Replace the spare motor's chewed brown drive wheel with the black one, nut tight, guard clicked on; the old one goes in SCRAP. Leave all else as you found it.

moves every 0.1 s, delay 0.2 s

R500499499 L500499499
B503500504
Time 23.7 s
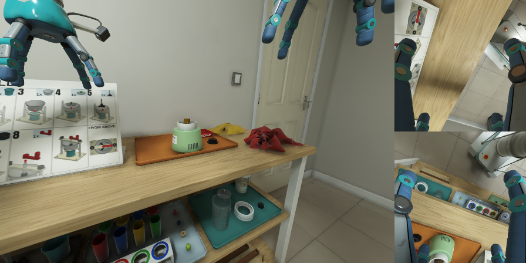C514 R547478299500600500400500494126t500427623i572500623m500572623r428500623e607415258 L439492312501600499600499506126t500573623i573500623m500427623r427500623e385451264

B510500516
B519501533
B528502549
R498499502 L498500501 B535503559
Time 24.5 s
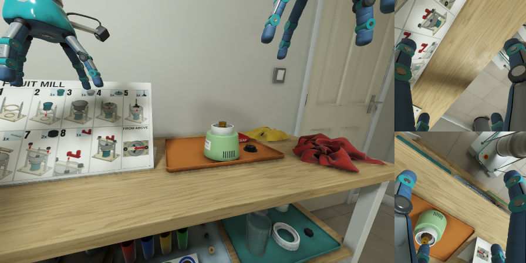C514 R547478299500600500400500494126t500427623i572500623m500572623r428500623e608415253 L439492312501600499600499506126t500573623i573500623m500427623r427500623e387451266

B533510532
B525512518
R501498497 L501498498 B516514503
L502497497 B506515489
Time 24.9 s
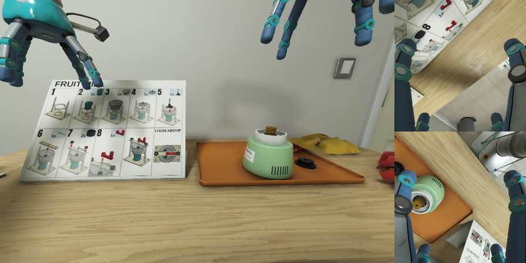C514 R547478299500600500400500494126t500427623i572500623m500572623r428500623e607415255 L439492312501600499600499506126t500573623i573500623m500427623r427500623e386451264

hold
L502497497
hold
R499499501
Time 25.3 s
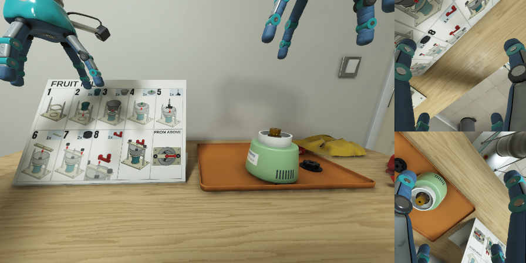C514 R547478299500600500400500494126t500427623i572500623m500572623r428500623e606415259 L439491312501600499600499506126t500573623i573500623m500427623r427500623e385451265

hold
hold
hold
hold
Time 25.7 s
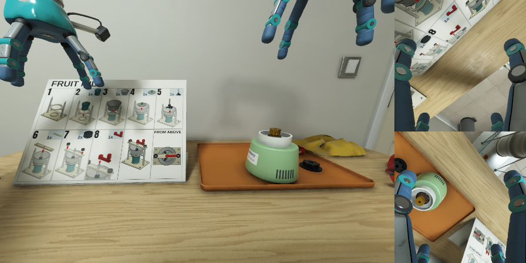C514 R547478299500600500400500494126t500427623i572500623m500572623r428500623e606415258 L439492312501600499600499506126t500573623i573500623m500427623r427500623e385451264

hold
Lt500499500 B500500500
Lt500485506i493500503m500507503r507500503
Lt500457509i477500508m500523508r523500508
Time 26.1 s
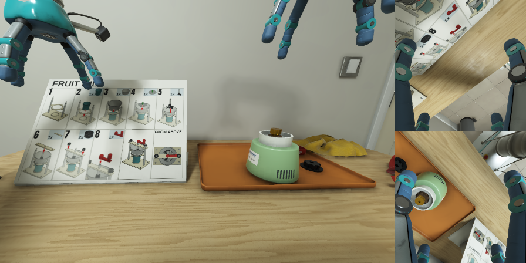C514 R547478299500600500400500494126t500427623i572500623m500572623r428500623e607415258 L439492312501600499600499506126t500573623i573500623m500427623r427500623e385451264

L501499500t500432502i458500508m500542508r542500508
Lt500419482i456500506m500544506r544500506
Lt500442479i462500501m500538501r538500501
Lt500469483
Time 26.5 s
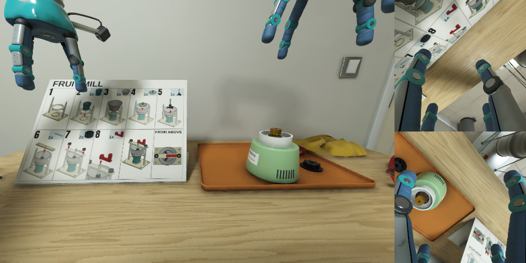C514 R547478299500600500400500494126t500427623i572500623m500572623r428500623e607415258 L439492312501600499600499506057t500523632i548500631m500452631r452500631e385451264

Li491500499m500509499r509500499
R501499499 Lt500498498i496500497m500506497r504500497
Lt500505503i494500488m500509488r506500488
Lt500515509i494500472m500509472r506500472
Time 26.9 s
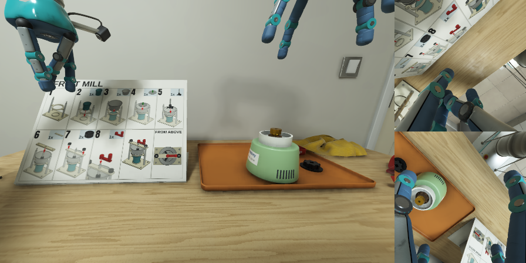C514 R547478299500600500400500494126t500427623i572500623m500572623r428500623e607415258 L439492312501600499600499506000t500482615i520500631m500476632r480500631e385451265

Lt500517508i501500464m500502463r499500464
Lt500514507i506500474m500505466r494500474
Lt500507503m500502478
Lt500504502i505500497m500497493r495500497
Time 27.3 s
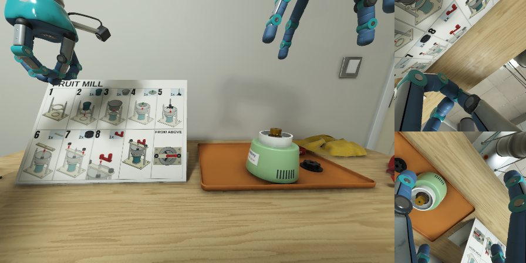C514 R548478299500600500400500494126t500427623i572500623m500572623r428500623e607415258 L439492312501600499600499506000t500493621i513500602m500483605r487500602e385451265

Lt500503501i503500498m500497498r497500498
R500499500500499500500t500504500i496500500m500496500r504500500 L502499500500500499500t500503501i502500497r498500497
R502503505500493500500t500512500i488500500m500488500r512500500 L510500501502498494500
R505508511500486500500 L521502502504495489500
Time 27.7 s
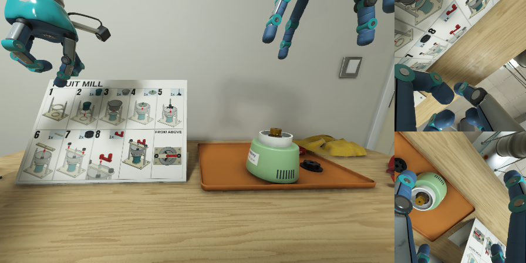C514 R548478299500600500400500493126t500428623i572500623m500572623r428500623e607415258 L439492312501600499600499506004t500499623i518500593m500481591r482500593e385451265

R506511515500483500500t500510499i490500499m500490499r510500499 L534504503505494487500
R507511517500483500500t500506501i495500501m500495501r505500501 L545506505505494487500
R507511518500483500500t500518502i470500500m500470500r530500500 L551507505505494486500
R506512517500483500500t500498500i498500500m500498500r502500500 L553507505505493486500
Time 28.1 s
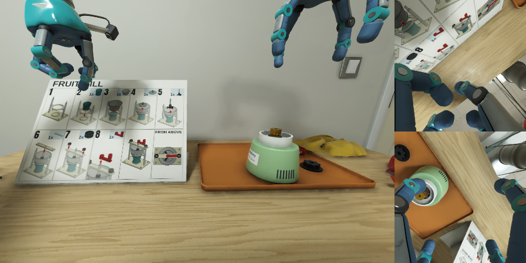C514 R550482304500600500404500473105t500441623i559500623m500559623r441500623e608418262 L451493314516599505598483513006t500500623i519500591m500481591r481500591e385453265

R506512516501483500500t500497499 L552507506505493486500
R507512517501482500500t500497499i503500499m500503499r497500499 L552507505505494486500e517506514
R506512517500482500500t500499499i507500499m500507499r493500499 L552507505505494486500e520507515
R505513516500483500500i504500499m500504499r496500499 L553507505505494486500
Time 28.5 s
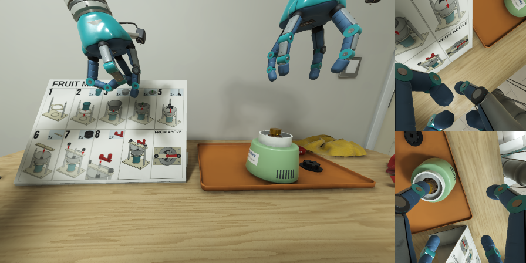C514 R552487312500600500414500449096t500443624i552500624m500552624r448500624e608423267 L474497317535592514590462521006t500500623i519500591m500481591r481500591e392457272

R505513515500483500500 L552510505505494486500
R506514515500483500500 L552511506506494486500
R506514515500483501500 L552512505506494487500
R506514515501483501500 L551514505505494487500
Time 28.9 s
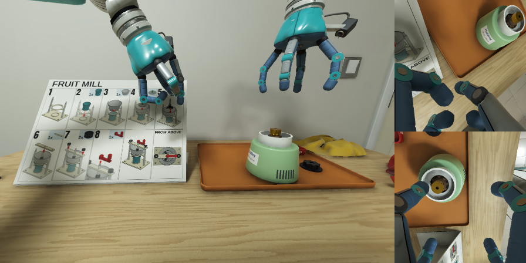C514 R555494320500600500430500428099t500443623i556500623m500556623r444500623e608428272 L498501319551582525578443525006t500500623i519500591m500481591r481500591e401462279

R506515514501483500500 L550516505505494486500
R506515513500483500500 L548518505505493486500
R505515513500483500500 L542518504505493486500
R505516513501483500500 L536515503505494486500
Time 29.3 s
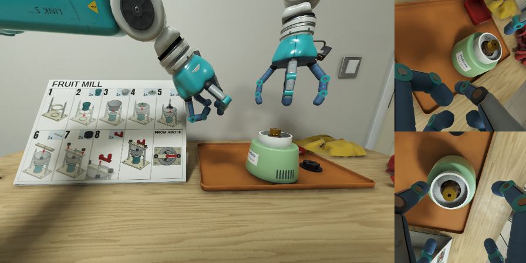C514 R557501326500600500451500413100t500443623i557500623m500557623r443500623e608434276 L520508322564568536563427527006t500500623i519500591m500481591r481500591e414470285

R503513510500482500500 L526510502506494486500e516535501
R503509507500484500500e497506505 L516506501505494487500
R502504503500490500500 L507503499503496492500
L502500499
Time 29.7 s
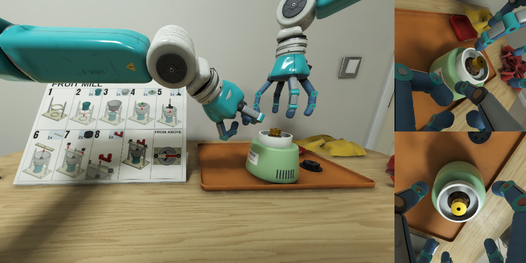C514 R559507332500600499476499403100t500443623i557500623m500557623r443500623e608439280 L535514324572551547544414527006t500500623i519500591m500481591r481500591e424484287

R500499499
hold
L500498499
hold
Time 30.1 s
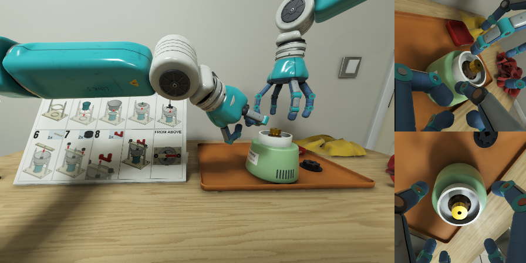C514 R560508333500600499481499402100t500443623i557500623m500557623r443500623e607440280 L536514324573547549539412527006t500500623i519500591m500481591r481500591e425490287

R500498498 L500497498
R500497498 L500497498
hold
L500498499
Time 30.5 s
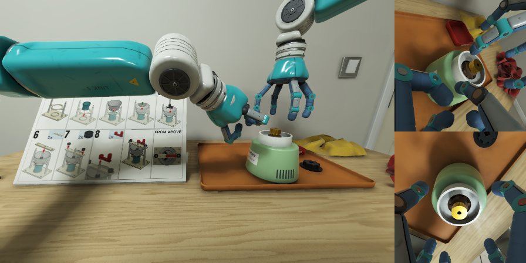C514 R560508332500600499481499402100t500443623i557500623m500557623r443500623e607440280 L536514324573547549539412526006t500500623i519500591m500481591r481500591e425490287

hold
hold
R495501495 L508501496
R490506493 L516504492
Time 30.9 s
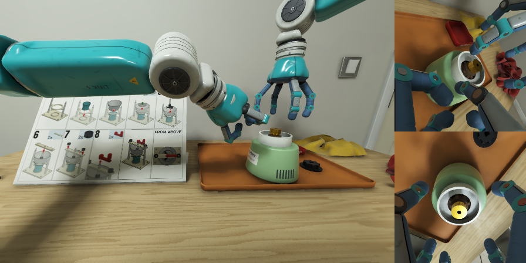C514 R560508332500600500481499402100t500443623i557500623m500557623r443500623e607440280 L536514324573547549539412527006t500500623i519500591m500481591r481500591e425490287

R492513494501500500500 L519508492
R496519497 L517511495
R499522499 L511512498
R500523499 L506511500
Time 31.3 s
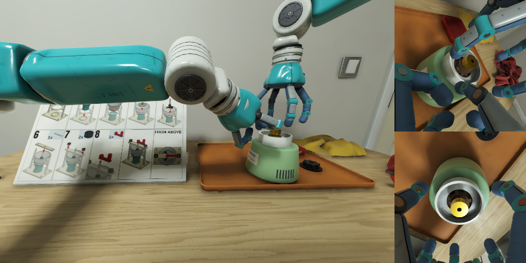C514 R557513331500600500481500402100t500443623i557500623m500557623r443500623e606440281 L542517322573547549539412527006t500500623i519500591m500481591r481500591e430493287

R500519498 L503506501
R500514499
R500507499
hold
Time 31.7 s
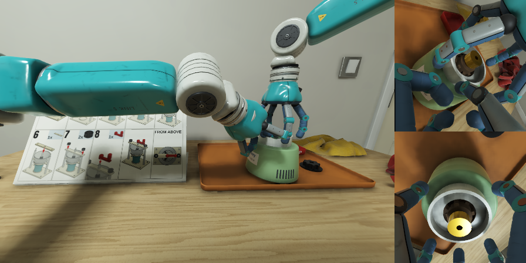C514 R557522331500600500481500402100t500443623i557500623m500557623r443500623e606444283 L545521322573547549539412527006t500500623i519500591m500481591r481500591e434496286

hold
hold
Rt500511500i491500500m500491500r509500500 L500500500
R500498500t500514500i488500500m500488500r512500500 L501501501
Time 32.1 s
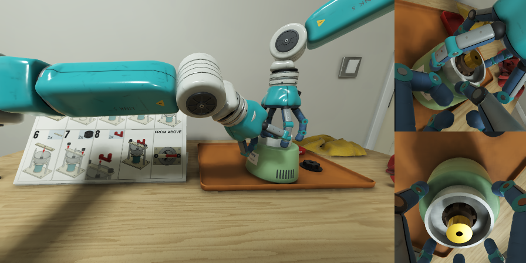C514 R557523331500600500481500402100t500443623i557500623m500557623r443500623e606445284 L545521322573547549539412527006t500500623i519500591m500481591r481500591e434496286

Ri488500500m500488500r512500500 L501501500
Ri488500500m500488500r512500500 L501501500
Rt500499500i490500500m500490500r510500500 L501501500
Rt500499500i489500499m500489499r511500499 L501501499
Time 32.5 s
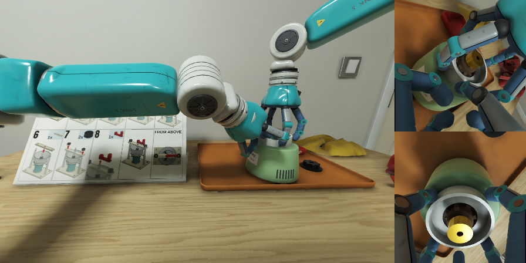C514 R557523331500600500481500402077t500456623i546500623m500546623r454500623e606445284 L545522323573547549539412527006t500500623i519500591m500481591r481500591e434497286

Rt500514497i471500492m500472492r528500492 L501501499
Rt500528492i455500480m500457480r544500480 L500502499
Rt500529491i453500478m500455478r546500478 L500503499
L500504499
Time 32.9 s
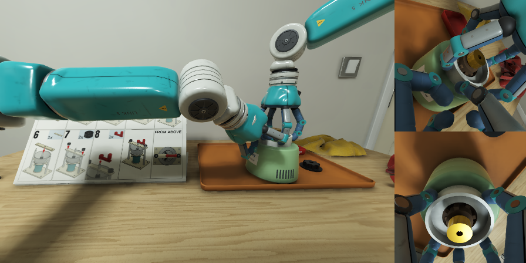C514 R557523331500600500481500402070t500457623i542500623m500541623r458500623e606445284 L545523323573547549539412527006t500500623i519500591m500481591r481500591e434498286

R500497499m500456479 L500504499e501500500
R500495499 L500504499
R500491500 L500503500
R500488499 L500502499
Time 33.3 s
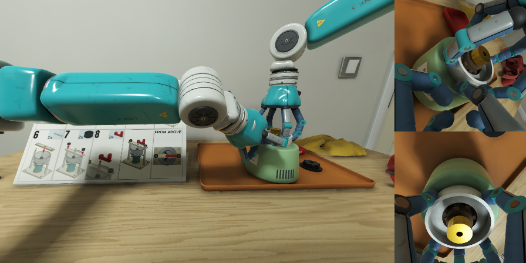C514 R557523331500600500481500402070t500457623i542500623m500540622r459500623e606445284 L545526323573547549539412527006t500500623i519500591m500481591r481500591e434499286

R500486499
R500490499
R500491500
R500493499
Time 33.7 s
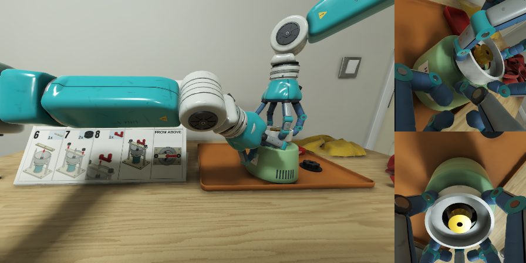C514 R556519331500600500481500402070t500457623i542500623m500540622r459500622e606444283 L545526323573547549539412527006t500500623i519500591m500481591r481500591e434499286

R500495498
hold
hold
hold
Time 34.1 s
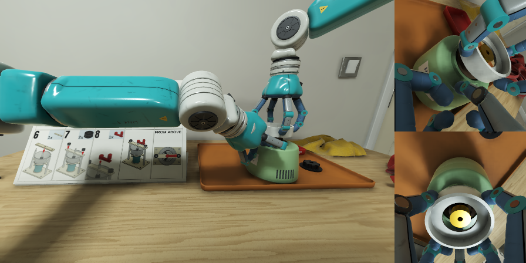C514 R556517331500600500481500402070t500457623i542500623m500540622r459500622e606443283 L545527323573547549539412527006t500500623i519500591m500481591r481500591e434499286

R500490500500506500500t500524494i458501482m500460483r541501483 L499490498
R498481501500512500500t500522495i461501484m500462485r539501485 L496482497
R491480506500514500500t500520496i463501486m500464487r537501487 L491480495
R484484511500515500500t500519496i464501487m500466488r535501488 L485482493
R475491518500515500500t500518496i465501488r534501488 L475485491
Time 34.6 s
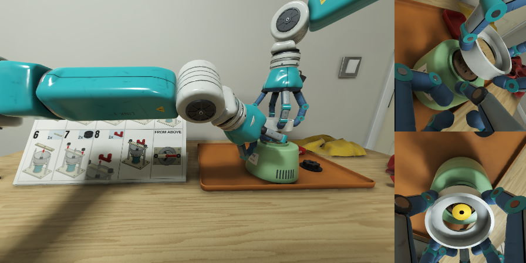C514 R556513331500600500470500405070t500457623i542500623m500541622r459500623e606441282 L544522322573547549539412527006t500500623i519500591m500481591r481500591e433497286

R469497523500514500500i466501489m500467489r534501489 L466486488e464493497
R466502526500514500500t500517497i467501489m500468489r533501489 L459486486e460489495
R466505526500515500500i467501489m500468490r533501489 L456484485
R470516523500515500500i467501489m500469490r533501490 L454484484
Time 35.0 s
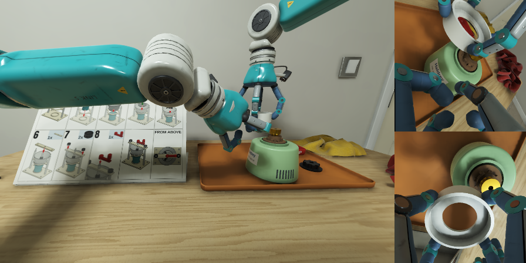C514 R544510340500600500450500414070t500457623i542500623m500541623r458500623e594442287 L532516318573547550539412526006t500500623i519500591m500481591r481500591e423494286

R475527519501514500500t500516497i467501489r532501490 L454484483
R482536514501514500500i467501489r532501490 L455485483e455484481
R486541510501514500500i468501490r532501490 L455484484e455480477
R489543507500514500500i468501490r532501490 L455483484e454480472
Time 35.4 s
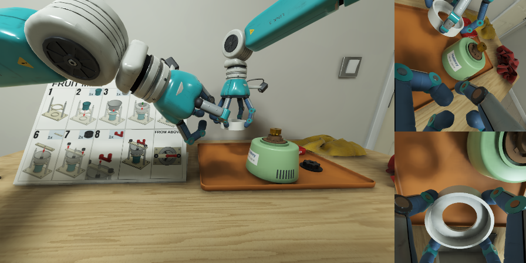C514 R531521351500600500430500429070t500457623i542500623m500541623r458500623e575454295 L509509311573547550539412526006t500500623i519500591m500481591r481500591e398487278

R491541506500512500500i468501490r532501490 L455484484e457479468
R495535503501507500500i468501490r532501490 L455485484e459477463
R498527500501503500500i468501490r532501490 L457485485e462474459
R500517499i468501490r532501490e498507500 L462486487e469475459
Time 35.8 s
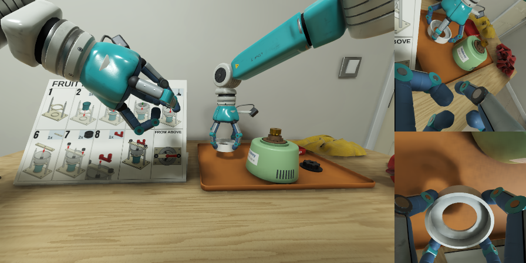C514 R527539354500600500419500441070t500457623i542500623m500541623r458500623e567466297 L489502304573547550539412526006t500500623i519500591m500481591r481500591e379478264

R500511499i468501490r532501490 L469488489e477478464
R500505499i468501490r532501490 L478492492
Ri468501489r532501490 L485494494
Ri468501490r532501490 L493496497
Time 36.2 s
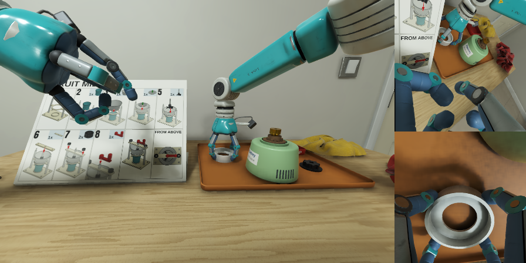C514 R527545354500600500418500442070t500457623i542500623m500541623r458500623e566469297 L476498300573547550539412526006t500500623i519500591m500481591r481500591e369470251

Ri468502490r532502490 L498498499
Ri468502490r532502490
Ri468502490r532502490
Ri468502490r532502490
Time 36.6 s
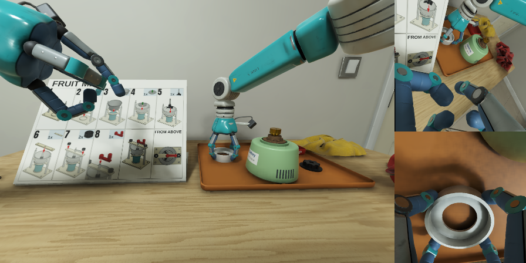C514 R527545354500600500418500442070t500457623i542500623m500541623r458500623e566469297 L473497299573547550539412526006t500500623i519500591m500481591r481500591e367467246

Ri468502490r532502490
Ri468502490r532502490 L500499500
Ri468502490r532502490 L500500500
Ri468502490r532502490
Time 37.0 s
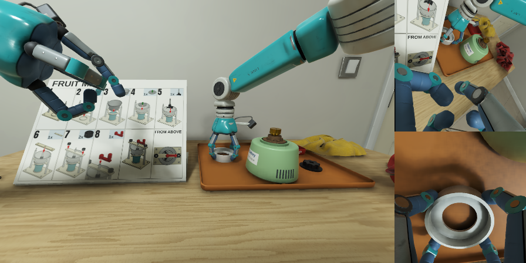C514 R527545354500600500418500442070t500457623i542500623m500541623r458500623e566469297 L473497299573547550539412526006t500500623i519500591m500481591r481500591e367467246

Ri468502490r532502490
Ri468502490m500470491r532502490
Ri468502490r532502490
Rt500508499i483501497m500484497r517501497
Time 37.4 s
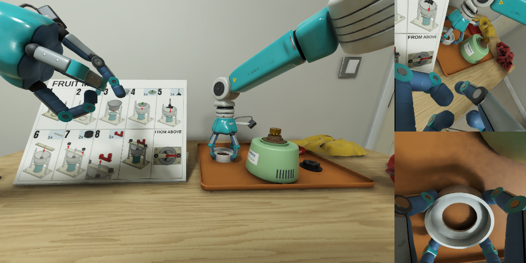C514 R527545354500600500418500442070t500457623i542500623m500541623r458500623e566469297 L473497299573547550539412526006t500500623i519500591m500481591r481500591e367467246

R500500499500501500500t500499500i499500500m500499500r501500500
Rt500498500i501500500m500501500r499500500
R500500499499501500500t500497500i502500500m500502500r498500500
R501499499499502500500t500497500i503500500m500503500r497500500
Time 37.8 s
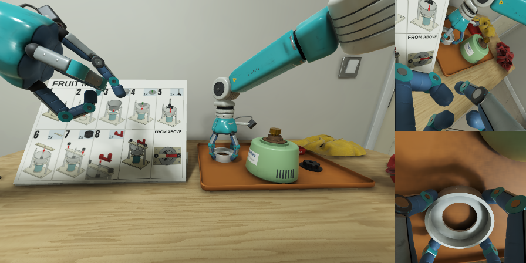C514 R527545354500600501418500443073t500455623i543500623m500542623r457500623e566469297 L473497299573547550539412526006t500500623i519500591m500481591r481500591e367467246

R501498499500502500500t500494500i506500500m500508500r493500500
R501491499t500496500i506500500
R500482499t500498500i504500500m500505500
R502470498500502500500r498500500
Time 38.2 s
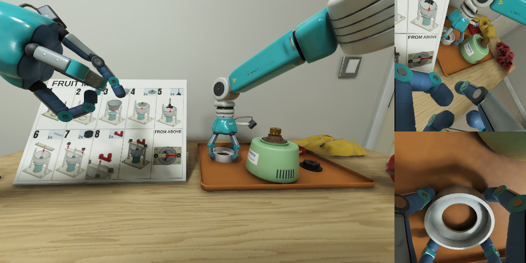C514 R527545354500600500417500445082t500451623i547500623m500547623r453500623e566469297 L473497299573547550539412526006t500500623i519500591m500481591r481500591e367467246

R506459495500506500500
R510452492500509500500
R513451489500512500500
R518456485500514500500
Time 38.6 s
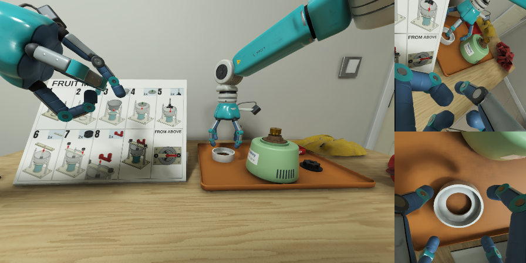C514 R529531353500600500413500450086t500450623i550500623m500550623r450500623e569461296 L473497299573547550539412526006t500500623i519500591m500481591r481500591e367467246

R525465480500514500500
R532476475500513500500
R536487471500513500500
R536495471499514500500
